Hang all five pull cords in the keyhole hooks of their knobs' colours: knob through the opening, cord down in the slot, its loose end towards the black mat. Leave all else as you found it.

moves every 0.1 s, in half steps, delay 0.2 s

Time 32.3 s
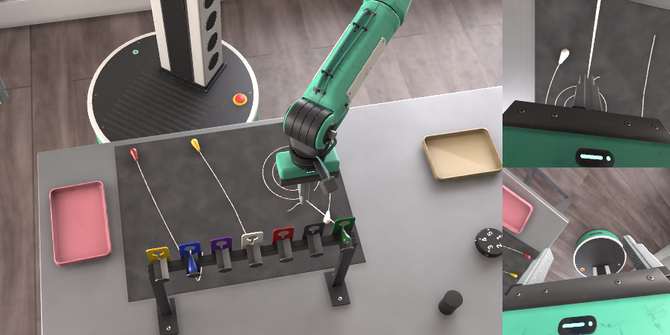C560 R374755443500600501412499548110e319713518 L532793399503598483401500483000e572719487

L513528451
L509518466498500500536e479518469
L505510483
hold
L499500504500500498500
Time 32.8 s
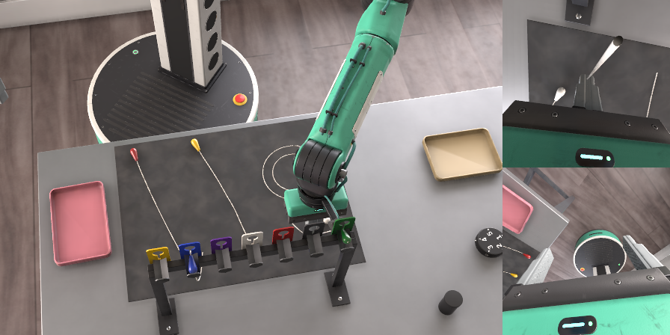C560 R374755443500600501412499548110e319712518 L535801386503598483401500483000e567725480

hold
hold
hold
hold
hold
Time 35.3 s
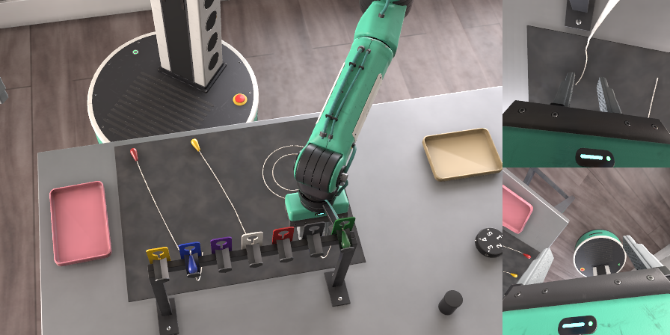C560 R374755443500600501412499548110e319712518 L535801386503598483401500483036e567725479

L481434549
L466426558500506500500
L442436560502530500500
L420452557504554501500
L410472548506576501500
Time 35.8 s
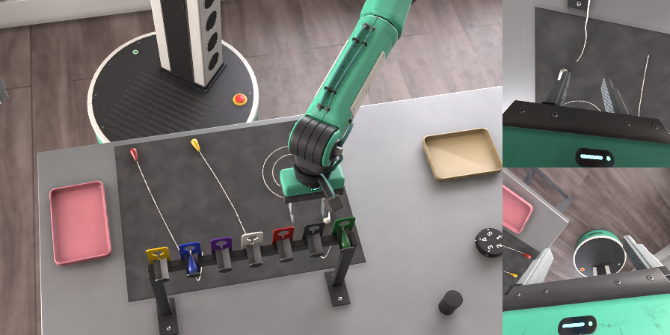C560 R374755444500600501412499548110e319712518 L530788396503598482401500487050e572719487

L411486540506588499500
L408496535506592499500
L408500535506592499500
L410498532506590497500
L410498532503592495500
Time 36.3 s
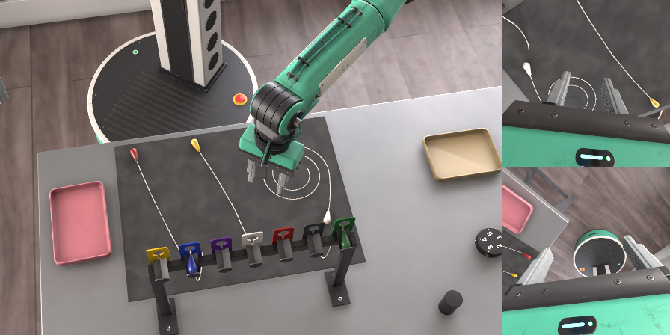C560 R374755443500600501412499548110e319712518 L506783408493599489419500558050e570721484

L410500532501592496500e462520449
L412500532501592496500e458522450
L414498532501592496500e454528449
L416500531501590496500e450530449
L414498532499592496500e445526448
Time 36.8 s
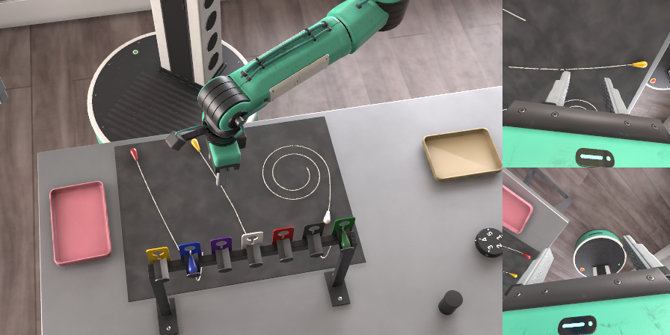C560 R374755443500600501412499548110e319712518 L483783416492600499492501600050e560727471

L414500532497590494500e441522448
L416502529497590494500e437522449
L416504529497590496500
L414518530498582498500
L419534527498566498500
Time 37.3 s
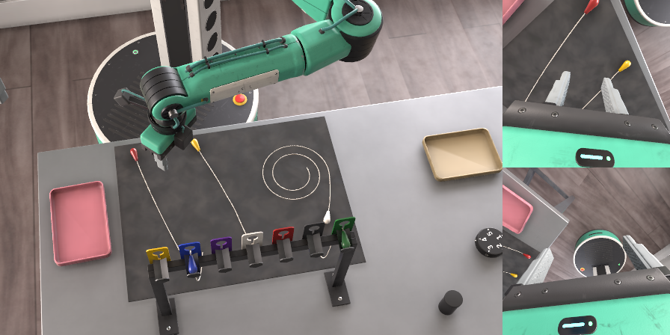C560 R374755443500600501412499548110e319712518 L460784424498600502570500571050e544733458

L446546518498540498500
L476548512498516500500
L495532505
hold
L500498502
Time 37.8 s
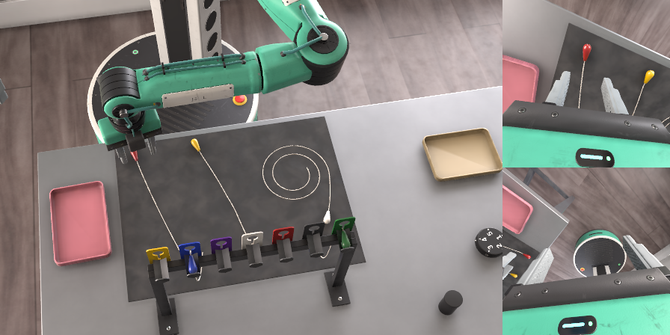C560 R374755443500600501412499548110e319712518 L445795429500600501593499536050e535740454

L498496502500500500500
L497500505500500500476
L491512509500498500500
L488526512
L489534510500498500500
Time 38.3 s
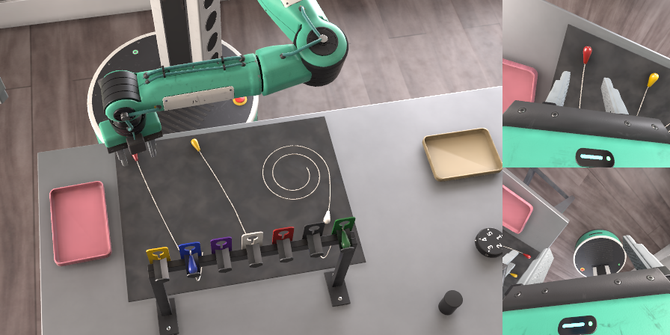C560 R374755443500600501412499548110e319712518 L445796429500600501593500537035e534740454

L495534507
L499524504
L498514502
hold
hold
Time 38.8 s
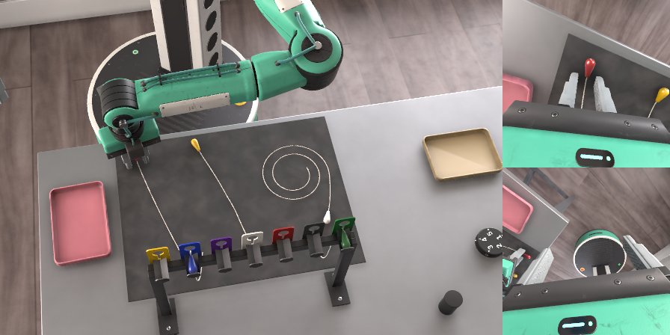C560 R374755443500600501412499548110e319712518 L443804430500600501593500538026e533744454

L501500504500498500474
hold
L501500504500500500500
hold
L500496502
